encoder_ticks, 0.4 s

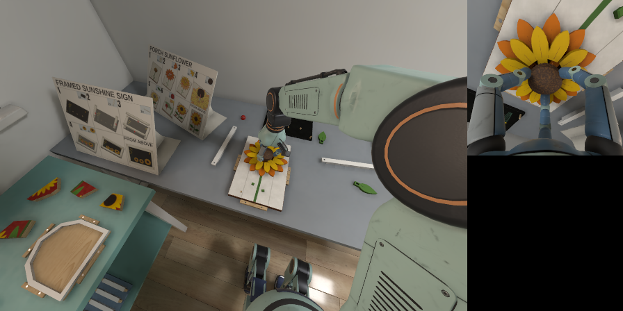R joints -26 20 95 -7 53 -69, 447 222 55, 1 1 -100, -15 99 1, 51, tips 0 -33 146, 29 17 146, -29 17 146. Torso joints 117. Base. Camera 59 233 574, 53 18 -83, 32 -95 0
1747,2281,3131,1974,2652,1263,51,0,-33,146,29,17,146,-29,17,146,117,0,0,2048

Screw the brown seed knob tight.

1747,2280,3131,1974,2653,1847,36,0,-16,140,7,4,136,-7,5,137,117,0,0,2048
